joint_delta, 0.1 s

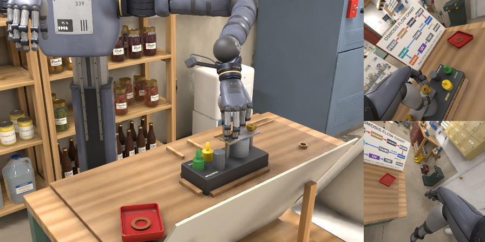R joints 113 21 -88 105 -103 91 -96, 507 -5 1224, 0 0 -100, 100 0 0, 96, tips 15 -12 123, 21 106 124, 4 106 125, -13 107 122, -28 104 102. L joints 86 84 -101 104 62 -45 40, 516 457 980, -1 0 -100, -99 -12 1, 28, tips 15 -25 124, 24 -68 125, 6 -68 126, -10 -41 64, -22 -39 58. Torso joints 762. Base. Camera 1510 294 1445, -92 4 -40, 4 100 0

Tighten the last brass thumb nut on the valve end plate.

R498501499502498498501500t500500500 L508462486534359360813499t499499500i500500500m500500500r500500501l500500501 T502 B500500500
